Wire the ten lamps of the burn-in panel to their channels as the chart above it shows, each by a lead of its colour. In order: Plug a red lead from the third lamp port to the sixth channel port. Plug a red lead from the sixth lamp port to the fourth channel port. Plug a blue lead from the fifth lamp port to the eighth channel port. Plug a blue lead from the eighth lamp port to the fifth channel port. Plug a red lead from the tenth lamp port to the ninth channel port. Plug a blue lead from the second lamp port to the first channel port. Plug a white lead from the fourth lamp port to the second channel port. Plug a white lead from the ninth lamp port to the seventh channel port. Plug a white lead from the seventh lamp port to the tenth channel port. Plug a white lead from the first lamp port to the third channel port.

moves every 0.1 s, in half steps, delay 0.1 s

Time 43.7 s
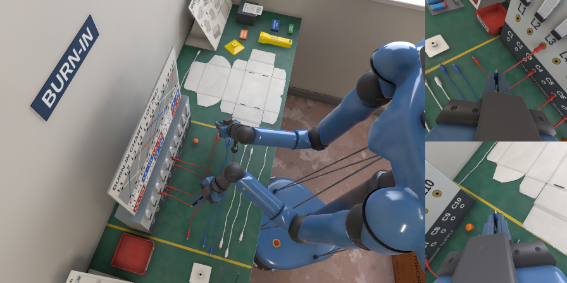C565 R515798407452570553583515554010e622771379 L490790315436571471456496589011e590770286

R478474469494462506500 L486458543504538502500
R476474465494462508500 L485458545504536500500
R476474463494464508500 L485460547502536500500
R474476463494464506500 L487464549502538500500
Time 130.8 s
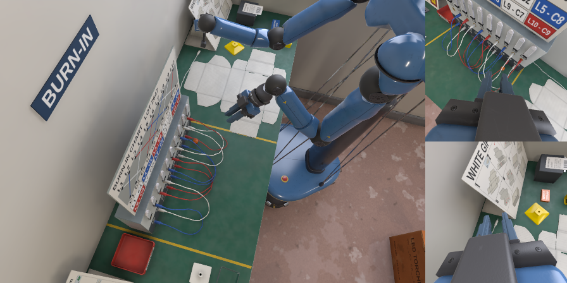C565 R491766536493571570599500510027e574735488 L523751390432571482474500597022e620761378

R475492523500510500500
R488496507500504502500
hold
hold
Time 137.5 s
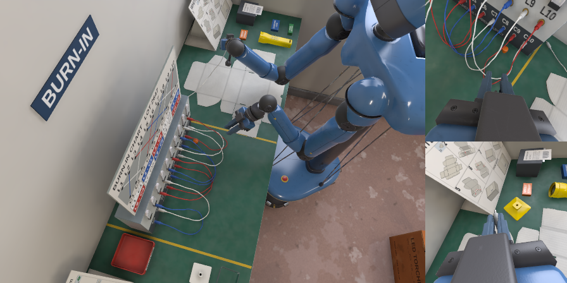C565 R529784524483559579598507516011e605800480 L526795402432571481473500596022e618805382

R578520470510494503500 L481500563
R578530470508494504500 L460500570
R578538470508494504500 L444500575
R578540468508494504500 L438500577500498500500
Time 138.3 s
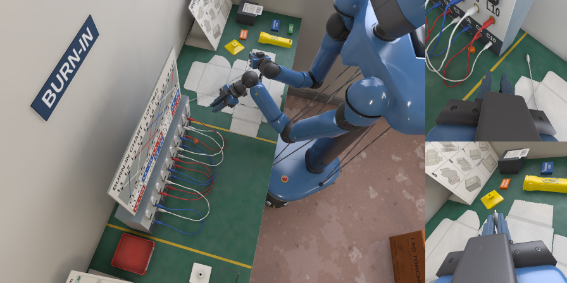C565 R564798511470547583595511528011e652805487 L505796433433571479471501596022e596795403

R570538472508494504500 L432526576
R557530477506494502500 L432530576502500500500
R535520486502496502500 L432532572
R514510495 L432532562500500502500
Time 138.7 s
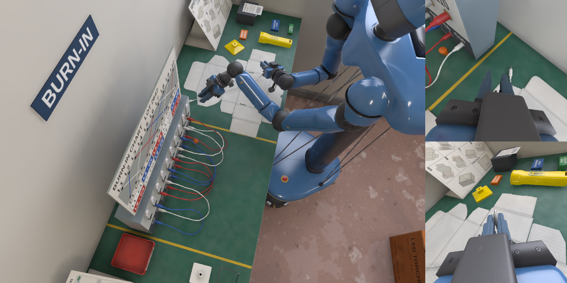C565 R578805506465542584593513533011e665801498 L490802449433571478470500595022e585785413

R504504498 L442532543
L455530524502500500500
L473522509
L490512503
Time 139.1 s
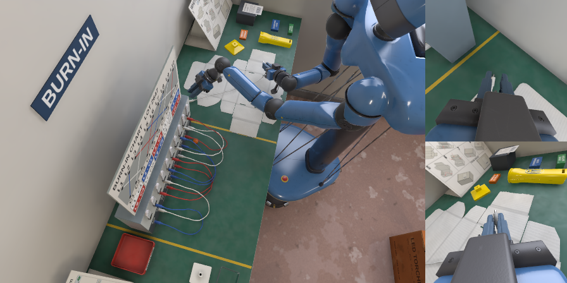C565 R579806505465542583593513533011e665801499 L478809457433571477469501595022e578776419

L498506500
hold
hold
hold
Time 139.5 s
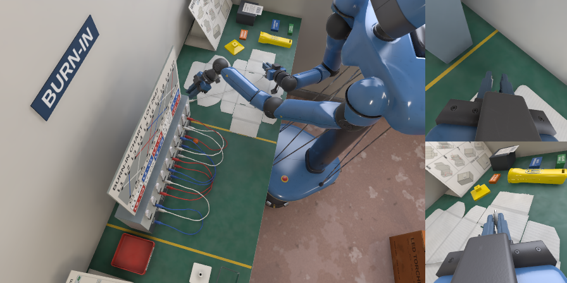C565 R579806505465542583593513533011e665801499 L478810457433571478469500595022e578776419

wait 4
L502502498
L506508496
L512520495
R500500500502500500500 L516530493
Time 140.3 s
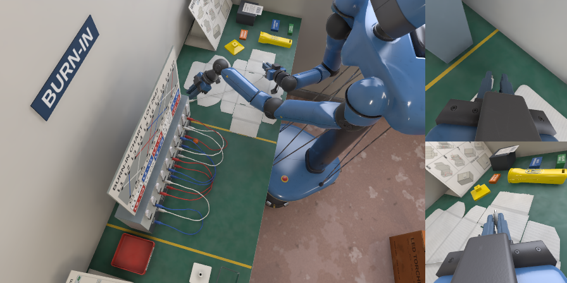C565 R579806505465542583593513533011e665801499 L479812457433571478469500595022e579778418

L514538495
L506536496
L502526498
L500512500
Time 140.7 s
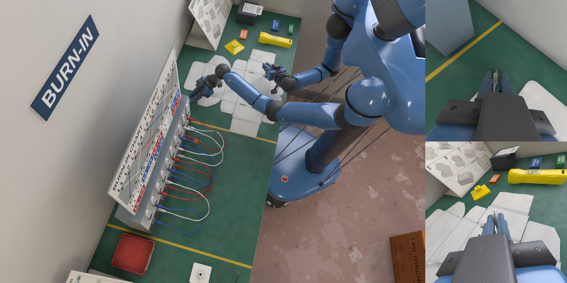C565 R579806505465541584593513533011e665801499 L481819456433571478469500595022e581780417

L502504500
hold
L500500500
L500500500500500500478
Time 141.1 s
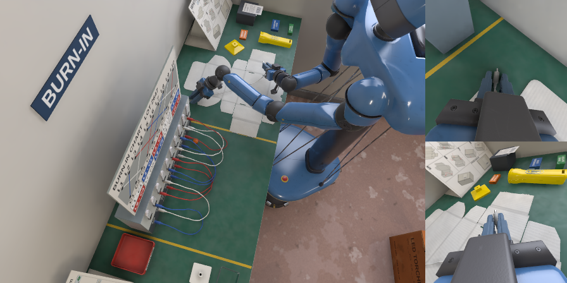C565 R579806505465541584593513533011e665801499 L481820456433571478469500595022e581780417

hold
hold
hold
hold
hold
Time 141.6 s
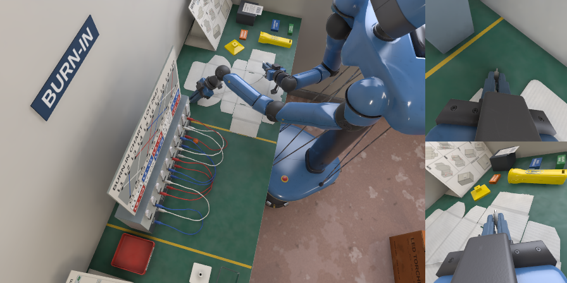C565 R579806505465541584593513533011e665801499 L481820456433571478469500595011e581780417

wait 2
L500494500
L502484500
R492496498498496498500 L512464497
R478492495498492498500 L529446490
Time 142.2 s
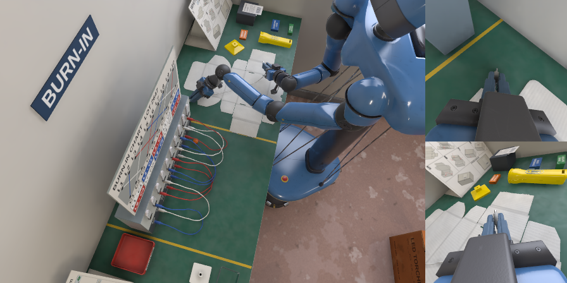C565 R578806505464542583593512534011e665801498 L482816456433571478469500595011e582781416

R462482492498488498500 L549434477
R449474489496484496500 L566432464
R443470487494482494500 L569434450498496502500
R443470487496480494500 L564438437498496504500
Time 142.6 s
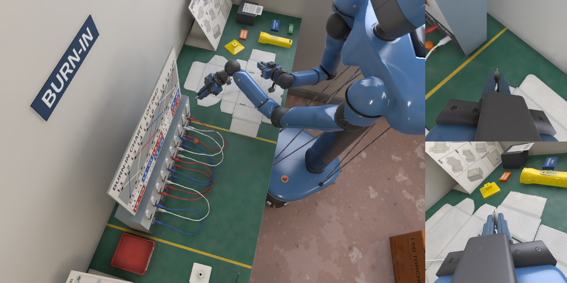C565 R568801503457546578589510544011e659804493 L495802449432570478469499595011e590789411

R443472487496480496500 L558442429498496504500
R445472487496482496500 L556442423498496504500
R445472485498482496500 L556442421498496504500
R445472485498482494500 L556442421498496504500
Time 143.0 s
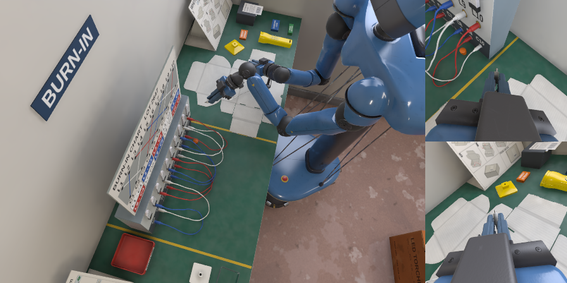C565 R556795500448549570583508556011e650806487 L508789433430568477467499595011e597796403

R445472485498482494500 L554446421496496504500
R441470483496482494500 L555452417496494504500
R435468480496480494500 L553464411498494504500
R431464478498476492500 L545478410498496504500
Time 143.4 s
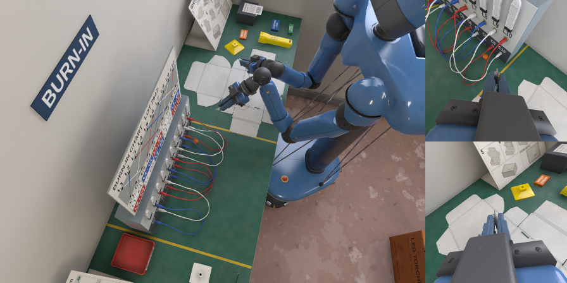C565 R542789496442554561574505567011e636806481 L521778416429565474465499594011e603800397

R435462474498476492500 L523488413496496506500
R446464471498476492500 L500496420496494506500
R462466466498478492500 L486500427498494506500
R476468465498480494500 L482500435498496504500
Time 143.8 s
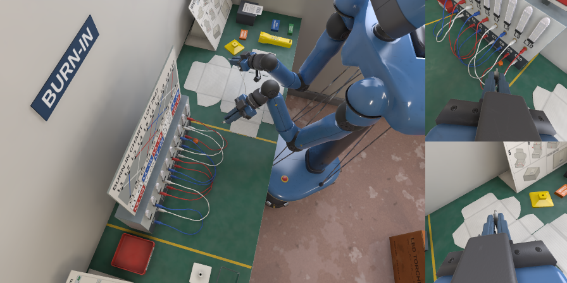C565 R531781489435558549561501579011e621805476 L522777398427562470462500593011e608803388

R487476473498484494500 L487498451498498504500
R495484484500490496500 L494498472
L499498488
hold
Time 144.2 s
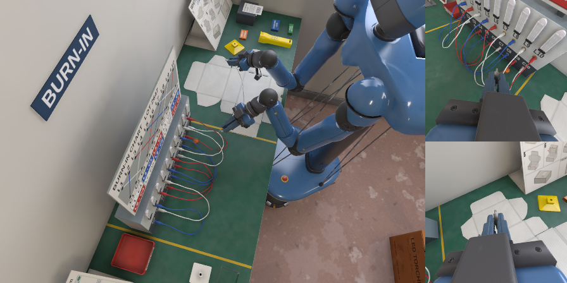C565 R529777485433560544555500584011e617803475 L521777391426560469461500592011e609803385

R500500500 L500500500
hold
hold
hold
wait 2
